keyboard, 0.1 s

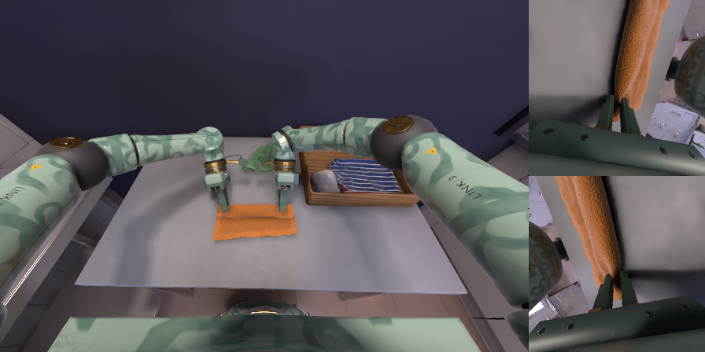R 58 514 276, -3 77 -64, 0 64 77, 14. L -126 515 274, 17 76 -62, 0 -63 -77, 11. Base. Head 0 52. Camera 1338, 0 79 62, 100 0 0

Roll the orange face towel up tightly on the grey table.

R> d1 r1 w1 i2 x2 L> r1 i2 x2
